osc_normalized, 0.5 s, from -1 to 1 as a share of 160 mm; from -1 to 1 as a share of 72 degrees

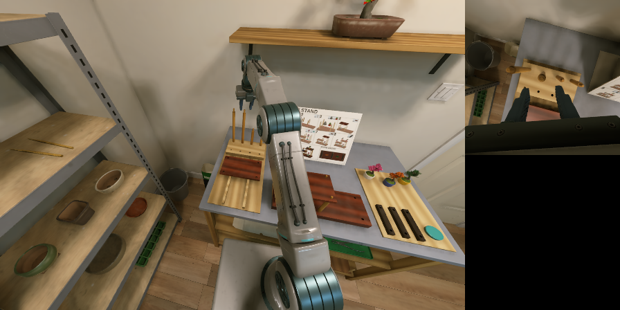R 745 206 303, 25 7 -97, 28 -96 0, 40. Base. Camera 2 162 721, 68 10 -73, 15 -99 0

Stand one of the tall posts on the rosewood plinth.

[0.154, 0.045, -0.430, 0.000, 0.000, 0.000, 0.49, 0.000, 0.000, 0.000]
